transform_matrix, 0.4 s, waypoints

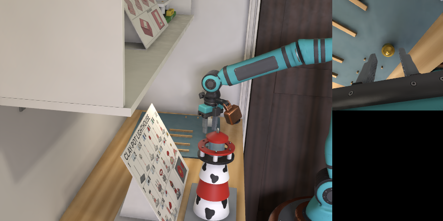R 590 134 814, 0 0 -100, -32 -95 0, 45. Camera -151 1630 1557, 51 -78 -37, -83 -56 3
matrix: 0.949 -0.315 -0.001 0.590 -0.315 -0.949 -0.001 0.134 0.000 0.001 -1.000 0.814; gripper: 0.045

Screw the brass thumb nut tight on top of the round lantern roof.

matrix: 0.949 -0.315 -0.001 0.590 -0.315 -0.949 -0.001 0.134 -0.001 0.001 -1.000 0.785
